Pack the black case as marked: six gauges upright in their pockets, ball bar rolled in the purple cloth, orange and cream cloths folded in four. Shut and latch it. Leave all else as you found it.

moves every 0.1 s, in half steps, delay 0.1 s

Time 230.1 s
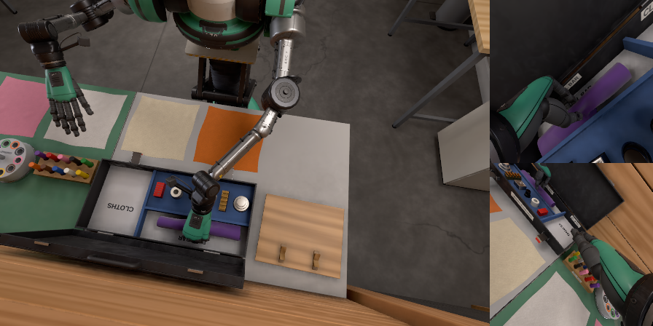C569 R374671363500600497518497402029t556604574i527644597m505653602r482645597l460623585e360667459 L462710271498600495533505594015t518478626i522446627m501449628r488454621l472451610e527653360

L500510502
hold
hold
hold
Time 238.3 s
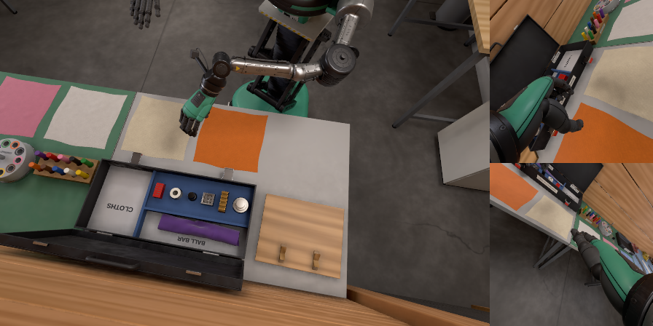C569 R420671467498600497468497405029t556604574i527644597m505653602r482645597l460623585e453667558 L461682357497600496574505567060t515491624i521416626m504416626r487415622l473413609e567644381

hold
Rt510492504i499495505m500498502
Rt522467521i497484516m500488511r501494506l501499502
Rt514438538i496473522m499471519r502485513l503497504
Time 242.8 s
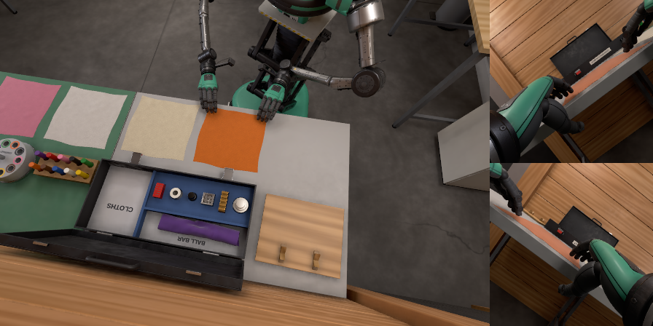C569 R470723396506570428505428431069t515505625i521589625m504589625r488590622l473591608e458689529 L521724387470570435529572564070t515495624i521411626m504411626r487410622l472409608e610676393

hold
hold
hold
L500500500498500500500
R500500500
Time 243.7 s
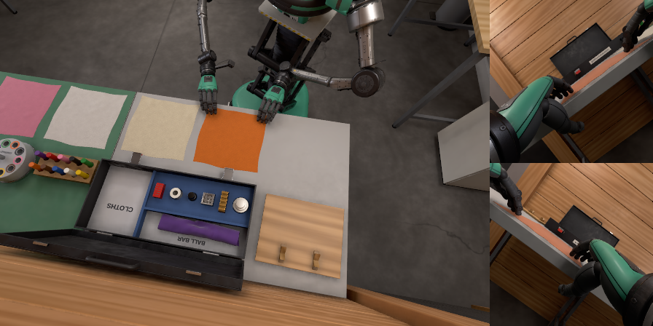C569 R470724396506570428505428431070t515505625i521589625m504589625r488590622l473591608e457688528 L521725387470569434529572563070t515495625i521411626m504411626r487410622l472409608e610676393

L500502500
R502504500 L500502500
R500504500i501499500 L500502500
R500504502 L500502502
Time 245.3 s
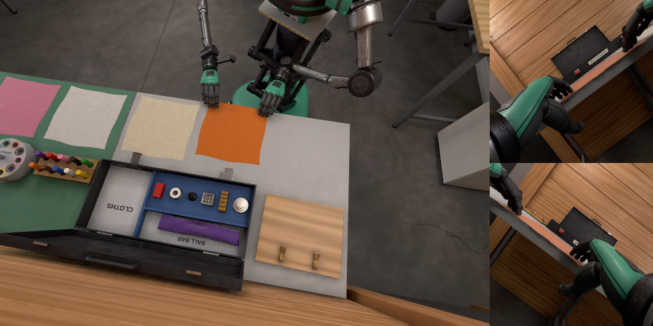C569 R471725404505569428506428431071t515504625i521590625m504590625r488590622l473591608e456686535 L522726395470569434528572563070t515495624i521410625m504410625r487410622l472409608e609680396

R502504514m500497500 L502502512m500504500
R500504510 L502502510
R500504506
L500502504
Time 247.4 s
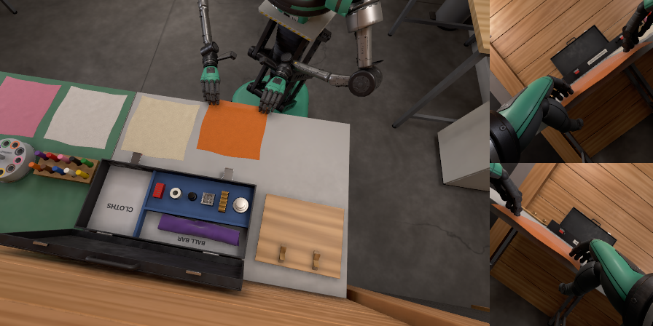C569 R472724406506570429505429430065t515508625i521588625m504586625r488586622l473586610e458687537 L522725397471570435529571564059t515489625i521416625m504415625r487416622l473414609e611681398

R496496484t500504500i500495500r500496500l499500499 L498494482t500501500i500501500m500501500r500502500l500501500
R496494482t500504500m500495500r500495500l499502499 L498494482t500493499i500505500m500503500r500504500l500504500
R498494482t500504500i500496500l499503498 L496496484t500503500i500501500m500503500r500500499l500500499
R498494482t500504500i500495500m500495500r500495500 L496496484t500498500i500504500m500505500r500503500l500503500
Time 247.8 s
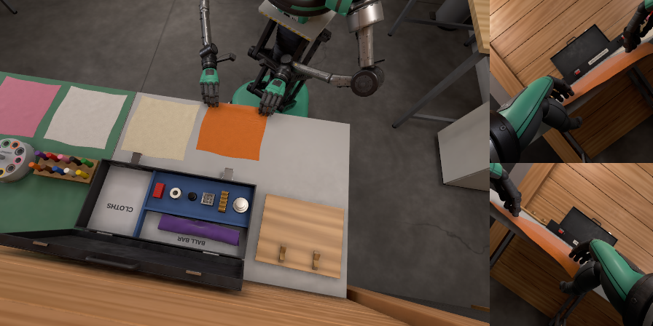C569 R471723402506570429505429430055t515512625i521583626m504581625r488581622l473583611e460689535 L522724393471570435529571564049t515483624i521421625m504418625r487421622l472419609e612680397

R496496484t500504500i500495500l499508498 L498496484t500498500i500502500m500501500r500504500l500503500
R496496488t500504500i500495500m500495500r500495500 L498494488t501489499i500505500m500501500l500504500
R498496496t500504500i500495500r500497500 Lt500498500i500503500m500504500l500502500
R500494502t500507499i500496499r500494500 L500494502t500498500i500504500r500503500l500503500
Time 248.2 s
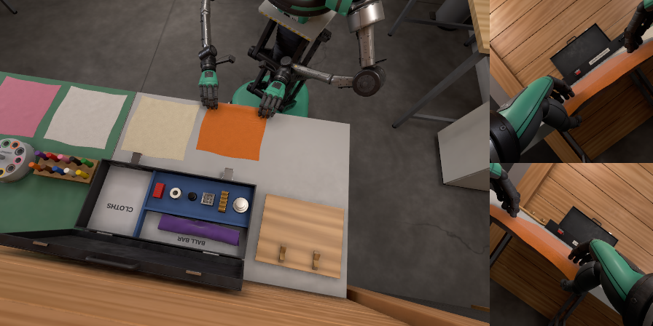C569 R470722400506570429505429430044t515517625i521577626m504576625r488576622l472589609e461691533 L521723391471570435529571564040t516478624i521425625m504421625r487425622l472423609e612679396

R502494504t500501500i500498500m500498500r500498500l500499500 L502494504m500505500
R502494504t500504500i500495500m500495500r500496500l500493500 L502494504t500497500i500505500m500505500r500504500l500505500
R502496504l500488500 L500496504m500505500r500503500l500503500
R502496504t500504500i500495500m500495500r500495500l500489500 L500496504t500497500i500505500m500505500r500505500l500505500
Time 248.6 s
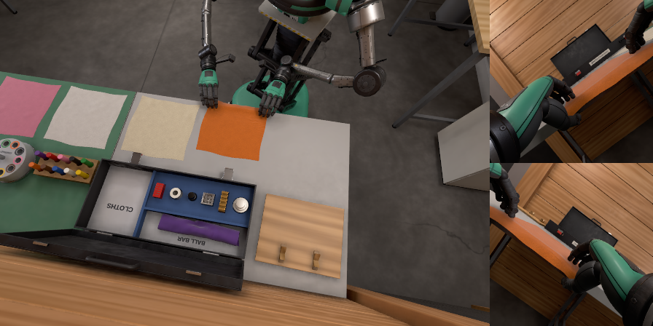C569 R471721400506570429505429430035t515521624i521572625m504571625r488571622l472585609e463691534 L522722391471570435529571564033t515477624i521430625m504428625r487429622l472427609e612679396

R500496504t499504500i500496500m500496500l500488500 L500496506t500497500m500504500l500503500
R500494506t499504500i500495500m500495500r500495500l500489500 L502494506t500497500i500504500m500505500r500505500l500505500
Rt500504500l500495500 Lt499497500
R502494504t500505500i500495500m500495500r500496500l500495500 L502496504t499497500i500504500m500505500r500504500l500504500
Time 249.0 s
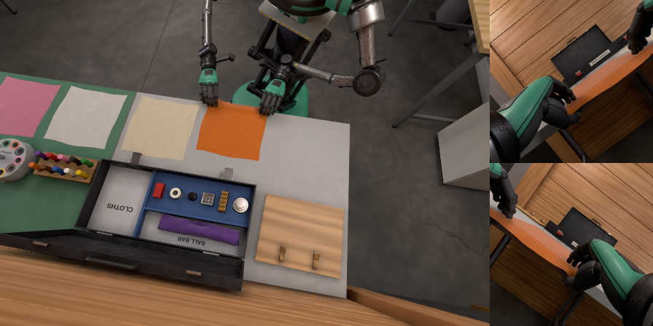C569 R471720401506570429505429430025t515526625i521566625m504566626r488566622l472569609e464692535 L522721392471570435529571564025t516474624i521434625m504434625r488434622l472432609e612679396

R502494504t500505500r500497500l500495500 L500496504t500496500r500503500
R502496504t500505500i500495500m500494500r500495500l500495500 L500494504t500496500i500505500m500505500r500505500l500505500
R500496504t500505500i500495500m500495500r500494500l500494500 L500494504t500496500i500505500m500505500r500505500l500505500
R500494504t500505500i500495500m500494500r500494500l501494500 L502496504t500496500i500505500m500505500r500505500l500505500
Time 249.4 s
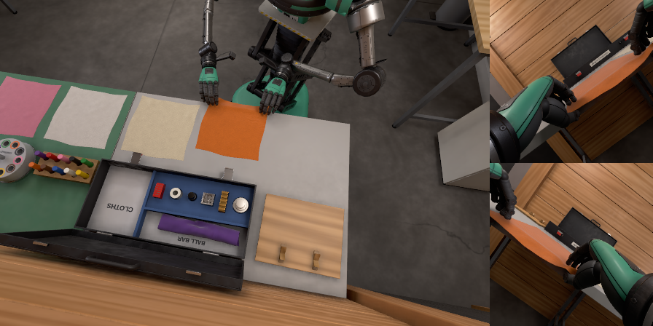C569 R471719402506570429505429430014t515532625i521561626m504561626r488561622l472564609e465693536 L522720393471570435529571564015t515469624i521439625m504440625r487439622l472437609e612679396

R500496506t500505500i500495500m500494499r500494500l501494500 L502496504t500496500i500505500m500505500r500505500l501505500
R502496504t500505500i500494500m500494499r500494500l500494500 L502496504t500496500i500505500m500505500r500505500l501505500
R502496504t500505500i500494500m500494499r500494500l500495500 L500494504t500496500i500506500m500505500r500505500l500505500
Rt500506499i500494499m500494499r500494500l500494500 L500496504t500496500i500506500m500505500r500505500l500505500
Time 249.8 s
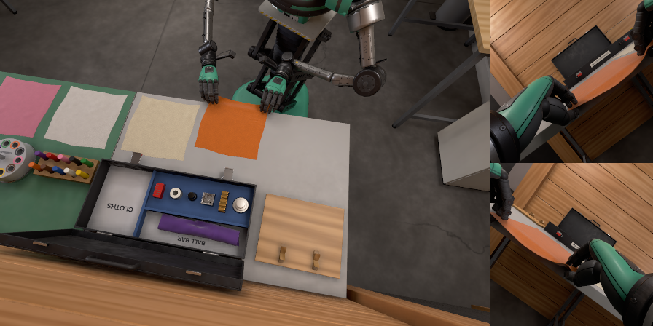C569 R471718403506570429505429430002t515537625i521554626m504555626r488553622l472556609e466693537 L522719394471570435529571564005t515465624i521445626m504445626r487445622l473443609e613679396

R500498502t500507499i500493498m500494499r500495499l500494500 Lt500495500i500507499m500506500r500505500l500505500
Rt500508499m500498498 Lt500495500i500507498m500505500r500505500l500505500
Rt501513496i499493498m500495497 Lt500494500i500504499m500505499
Rt502523490i498488495m500492496r500499500 Lt500492499
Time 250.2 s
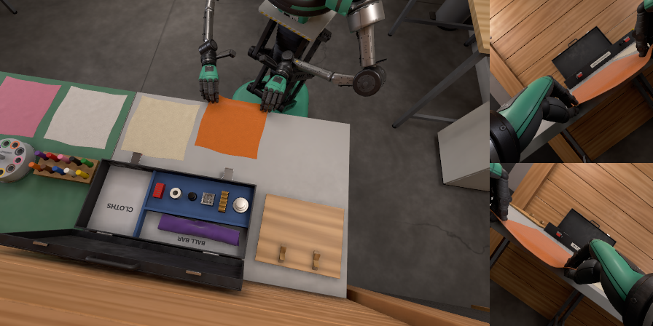C569 R471718403506570429505429430000t515539626i522551626m504554626r488547621l472550610e467693537 L522718394471570435529571564000t515463625i522448626m504450627r487452622l472450609e613679396

Rt503530485i498483492m500490496 Li499505498m500503498
Lt501484494i498512496m500506497
Rm501492496 Lt502475489i498518493m500509495
Lt504470485i498521491m501511494
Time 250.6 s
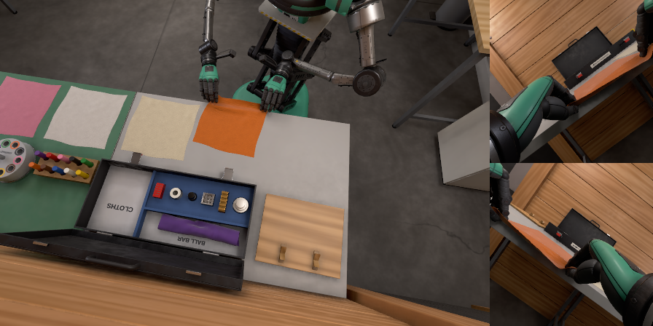C569 R471718403506570429505429430000t513542624i519552626m503551625r488547621l472549609e467693537 L522718394471570435529571564000t515460625i521447626m504450627r487453622l472451609e612679396

hold
Lt503471486i495518492
hold
hold
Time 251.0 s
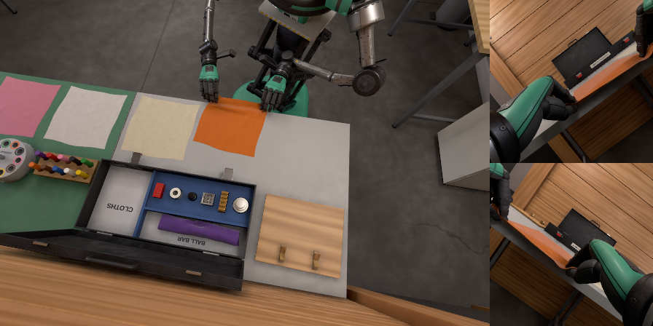C569 R471718403506570429505429430000t513542624i518552626m503551625r488547621l472549609e467693537 L522718394470570435529571564000t515458624i522449626m505451626r487453622l472451609e612679396

R498484494504500502500 L500490496504498498500
R498470488510500502500 L500476492508498496500e502484488
R498460486512502502500 L498462488510498494500
R498460486514502502500 L498460486512500494500
R496460484514502502500 L496460484514500494500
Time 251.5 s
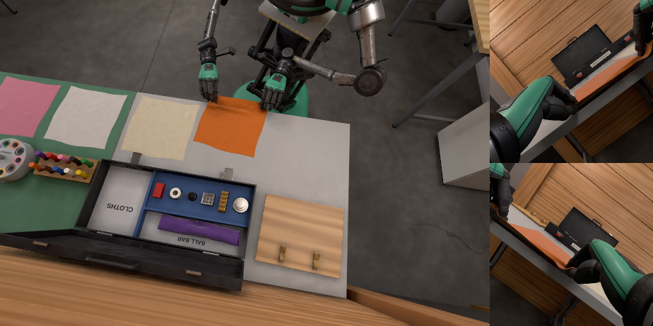C569 R471712401505574433506433426000t513542624i518552626m503551625r488547621l472549609e477699533 L521714393473574439530567568000t515458624i522449626m505451626r487453622l472451609e613676394

R494458482514500502500 L494458482514500494500
R494456478516500502500e509510450 L494458478514500492500
R497456476516500500500e503508446 L495456476514500494500
R495456472516502500500 L495456472514500494500
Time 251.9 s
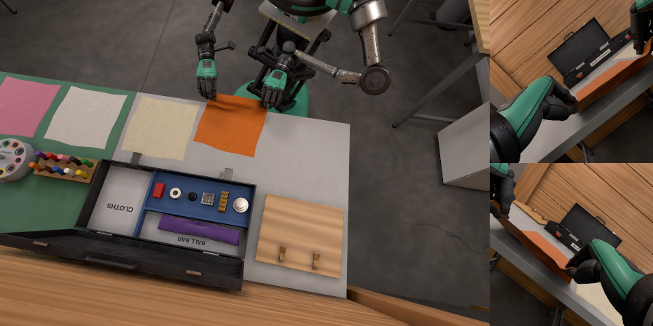C569 R471704398504581442506442419000t513542624i518552626m503551625r488547621l472549609e479702523 L520706389477581447533558574000t515458624i522449626m505451626r487453622l472451609e615670391

R493456468516500502500 L493456468514500494500
R493454462516500502500 L493456462514500492500
R491456458516500502500 L491454458514500492500
R491456454516500502500 L491454454514500494500
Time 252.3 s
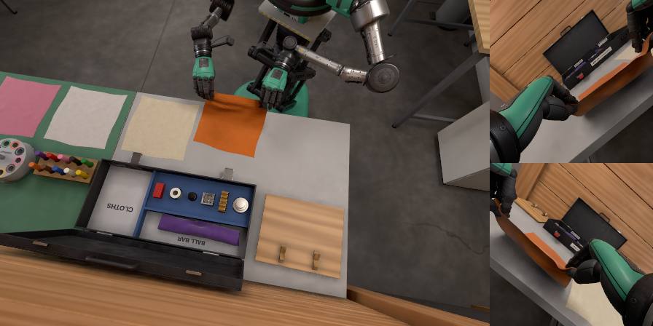C569 R469696391504587451506451413000t513542624i518552626m503551625r488547621l472549609e475700510 L519697383480587455536549580000t515458624i522449626m505451626r487453622l472451609e616664388

R489454452516500502500 L489454452514500494500e500462482
R489454452516500502500 L489456452514498494500
R491454454516500502500e468456427 L489454454514498492500
R491454460514500502500e459448439 L491454458512500494500
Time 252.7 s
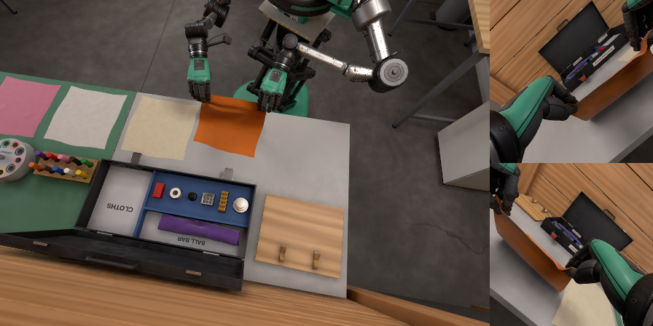C569 R467688382503592461507461408000t513542624i518552626m503551625r488547621l472549609e469693494 L517689374484592464537539584000t515458624i522449626m505451626r487453622l472451609e615658385

R489452466512502502500e463448447 L491452462512502494500
R491454472510504500500e465450455 L491454462510504496500
R493452474510508500500e467448459 L491452462510508496500
R492452480510512502500e475452461 L491452458508512496500
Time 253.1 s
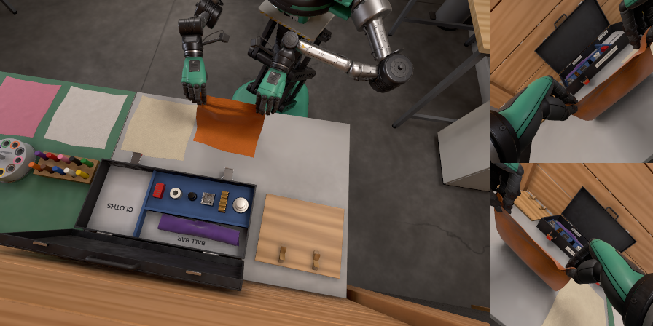C569 R466678376502595469506469405000t513543624i518552626m503551625r488547621l472549609e462682484 L515680366487595472540531586000t515458624i522449626m505450626r487453622l472451609e614653383

R492450484510514502500e479452466 L489448456508516494500
R494452490508518500500e479452472 L489452454508520494500
R494454494508520500500e481456474 L487452456508524496500
R498458500508524500500e482460480 L487458458506526496500
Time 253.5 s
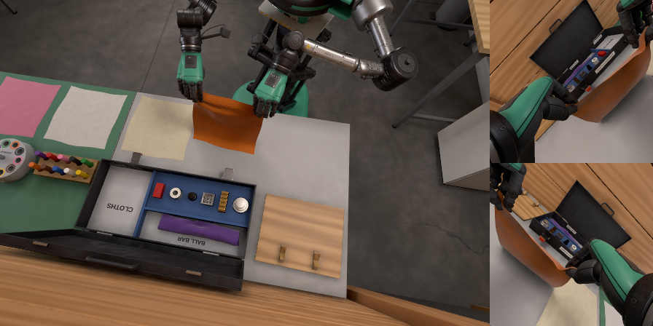C569 R464669373499597475495475403000t513543624i518552626m503551625r488547621l472549609e458673478 L512670358488597480552524582000t515458624i522449626m505450626r487453622l472451609e615648382

R500460506506524500500e482460484 L487462462504526496500
R502464512506524500500e486468490 L485464468504526496500
R502470518506526498500 L485470474504528496500
R505474524504528498500i501481492 L481474476502530496500m500511494
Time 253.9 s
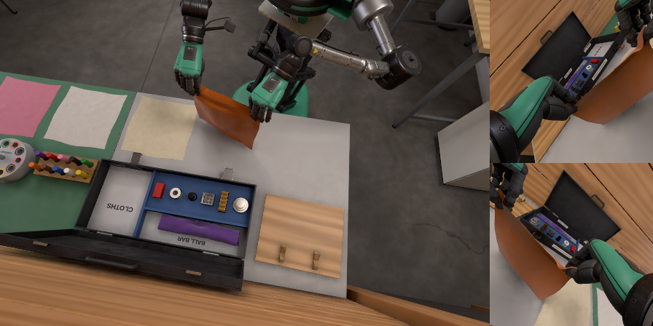C569 R464661374495598481479480404000t514543624i518553626m503551625r488547621l472549609e455667474 L508662352487598486567519572000t514458624i522449626m505450627r487453622l472451609e613645380

R507472528504530500500 L477476475500532496500
R511474532504530500500e492480494 L473476475500534496500
R513476534504532498500e486472496 L471480477502534496500
R515482536504532498500e490474494 L466482479502536496500
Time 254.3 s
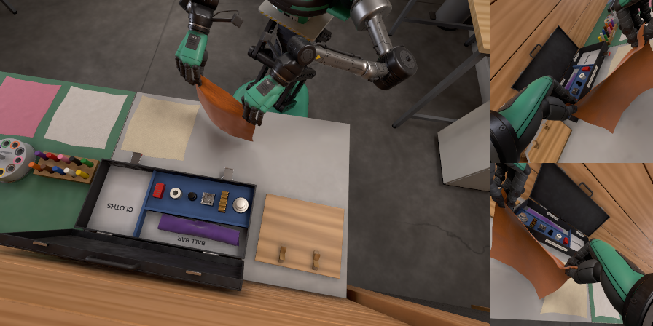C569 R466656380493598484460483410000t515543624i521552626m503550625r488547621l472549609e454663473 L503657347486599490582517555000t514458624i522449626m504451626r487453622l472451609e607644379

R519484534504534498500e496474490 L464486483500536498500
R523488531502532500500e494472490 L464490485500536498500
R523490529502532500500e494468490 L466496487500534498500
R523496527502530500500e494468488 L466498491498532498500
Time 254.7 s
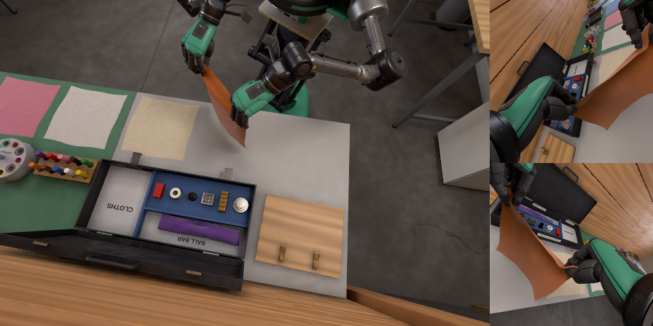C569 R470653387491599487440484421000t515543624i521552626m503550625r488547621l472549609e453658471 L496654345486599495593515534000t514457624i522449626m504451626r487453622l472451609e598644377

R523496525502530500500e496464488 L466498493498532500500
R525500523502528500500e486446492 L466502497500530500500
R528498521500528500500e476412497 L468500499500530500500
R526500521500528500500e474392501 L470504503498528500500
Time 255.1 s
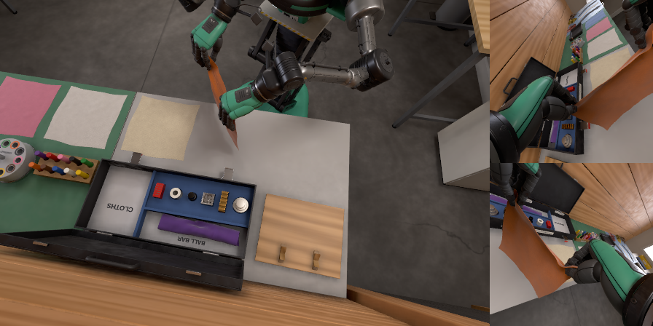C569 R475653391488599490425485435000t515543624i521552626m503550625r488547621l472549609e450647470 L489654344485599498598515513000t514457624i522449626m504451626r487453622l472451609e590643377

R524498521500528498500e486392500 L470500505498528500500
R524498519502526498500e500402496 L472502507500528500500
R524498517502526498500e510414492 L472500509500526500500
R524498515500524500500e518424490 L474500511498524500500
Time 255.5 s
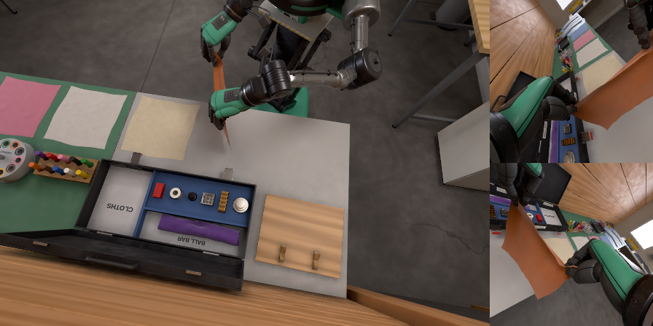C569 R480653395487599493414485450000t515543624i521553626m503550625r488547621l472549609e450627469 L484654345485599501599515493000t514457624i522450626m504451626r487453622l472451609e581642377

R524498513500524500500e522432490 L476500511498524498500
R522496512500522500500e524442491 L478496512500522500500
R520500510500520500500e524452491 L480500514500520500500
R512500506500512500500e516470494 L486500510500512500500
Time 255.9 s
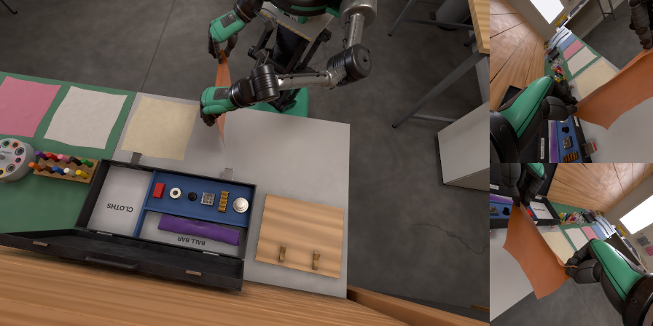C569 R484653397486599495407485465000t516543624i521553626m503550625r488547621l472549609e454615467 L479654348485599503596515477000t514457624i522450626m504451626r487453622l472451609e574640378

hold
hold
hold
hold
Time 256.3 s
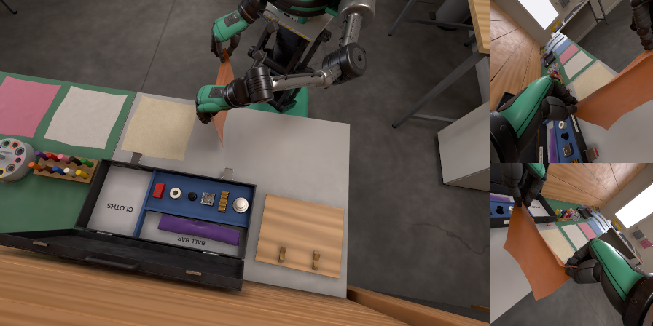C569 R485653398486599495406485469000t516543624i521553626m503550625r488547621l472549609e455613467 L477654349486599504595515474000t513457624i522450626m504450626r487453622l472451609e572640379

hold
hold
hold
hold
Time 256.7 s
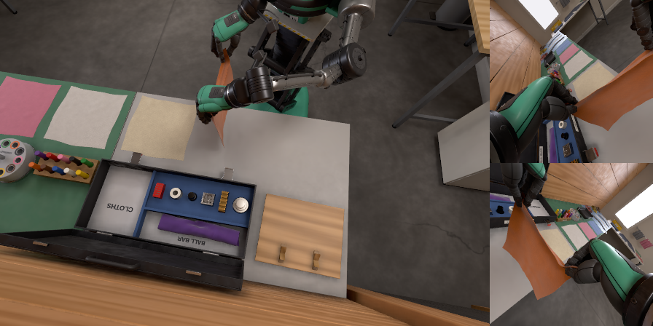C569 R485653398486599495406485468000t516543624i521553626m503550625r488547621l472549609e455613467 L477654349486599504595515474000t513457624i522450626m504450626r487453622l472451609e572640379

hold
hold
R492504504 L492504502
R484510506e490496512 L482508504
R478516506e488490516 L476512505
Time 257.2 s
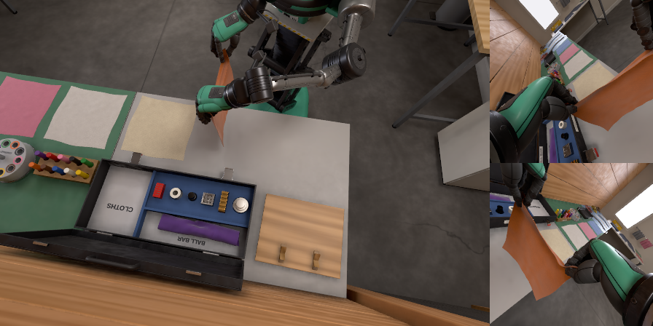C569 R484654398486599495406485468000t516543624i521553626m503550625r488547621l472549609e454614468 L476655349486599504595515474000t513457624i522450626m504450626r487453622l472451609e571640379

R478518506500502498500e490486516 L476510507
R480524506e492486516 L480518508500498500500
R482522504500502500500e496480514 L480514506
R488528506502502500500e502480508 L486520506500496500500
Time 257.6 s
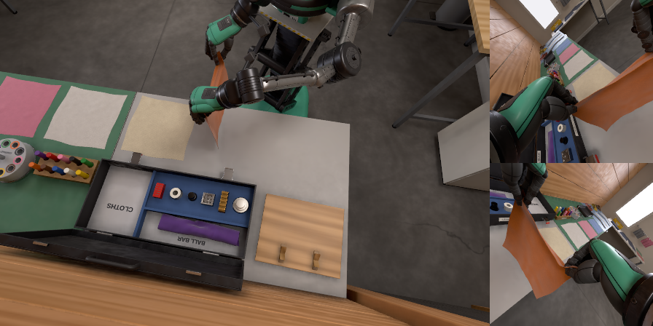C569 R480659399486599496406486469000t515543624i521553626m503550625r488547621l472549609e452610471 L471658351486599504596515475000t513457624i522450626m504451626r487453622l472451609e568641380

R490530506500504500500e506480504 L490522506
R494538506500504500500e510480500 L496530506500496500500
R498540504500504500500e512484496 L496530504
R502534502e508494494 L502528502500498500500
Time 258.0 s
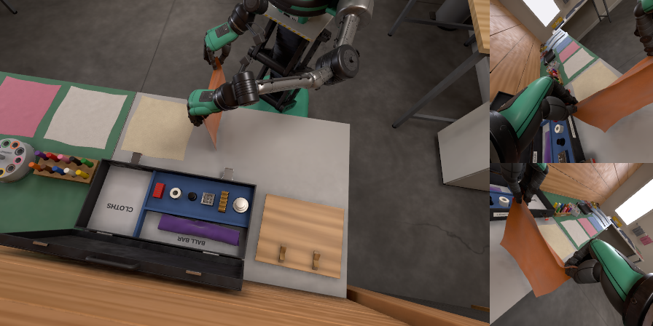C569 R478666400486599496405486472000t515543624i521553626m503550625r488547621l472549609e454606472 L470663352486599503596515477000t513457624i522450626m504451626r487453622l472451609e569644380

R508524500500502502500 L508522500500498502500
R518514498 L520512496
R528512497498500502500 L532512497500500502500
R538508495498500504500 L540508493500500502500
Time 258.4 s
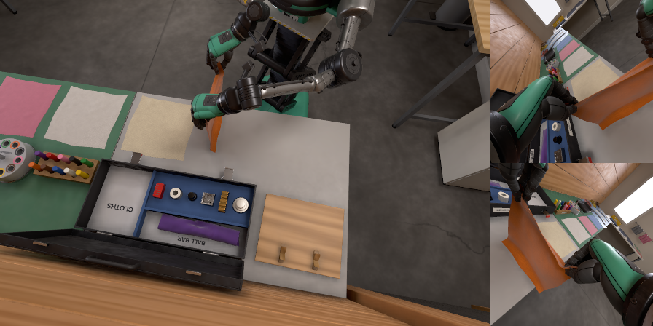C569 R481670399485599496405485473000t515543624i521553626m503550625r488547621l472549609e456607469 L473667351485599503596516478000t513457624i522450626m504451626r487453622l472451609e574647380

R542508493 L544508493500500504500
R544510493 L544510493
R540512495500500502500 L542512493
R536514495 L538514495
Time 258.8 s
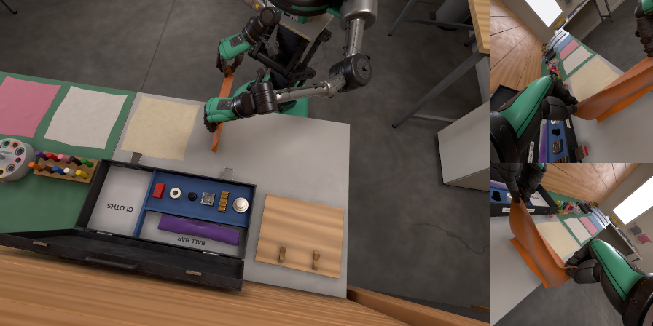C569 R490672398483598496405483473000t515543624i521553626m503550625r488547621l472549609e461609463 L482669350483598503596518478000t513457624i522450626m504451626r487453622l472451609e582650379

R534516495 L536516495
R534518495 L536518495
R534520497 L536520495
R534520497 L534522495
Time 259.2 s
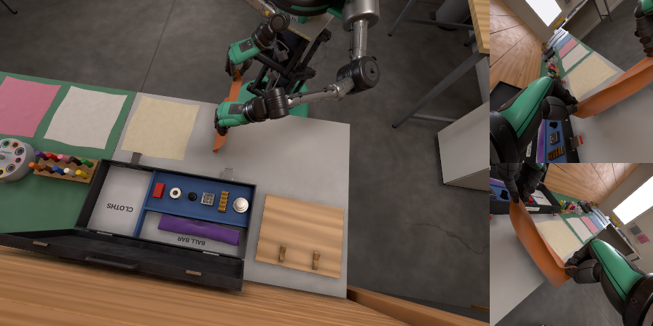C569 R497676397483598496405482473000t515543624i521553626m503550625r488547621l472549609e466612459 L489673348483598503596518478000t513457624i522450626m504451626r487453622l472451609e589653379

R532520495e516532480 L532522495
R532522495e508546482 L532522495
R530524497e508554482 L530522497
R528524497e510550484 L530524497
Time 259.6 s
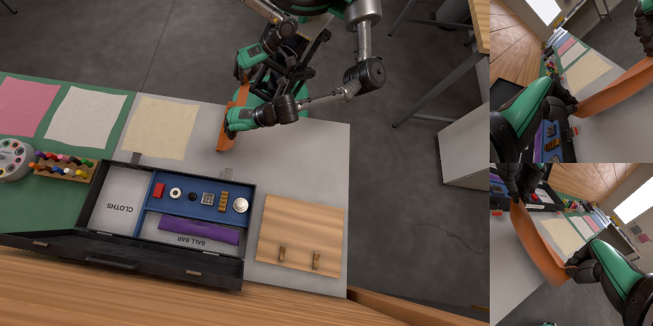C569 R503680396483598496405482473000t515543624i521553626m503550625r488547621l472549609e469620455 L496678347483598503596517478000t513457624i522450626m504451626r487453622l472451609e595655380

R528520497e512548486 L526520495
R528522497500500498500e512546488 L526522495
R526522497e514534490 L524520497500502498500
R524522497500498496500 L524522497
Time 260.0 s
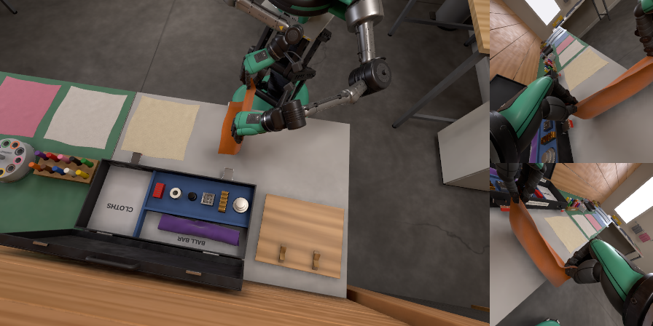C569 R508685395484599496405483473000t515543624i521553626m503550625r488547621l472549609e472628452 L501682346483599503596517478000t513457624i522450626m504451626r487453622l472451609e600656380

R522520496 L522520496500502496500
R522520498500498496500 L522522496500500496500
R520520498502500496500 L520520496498500496500
R518520498502500496500 L518520496498500496500
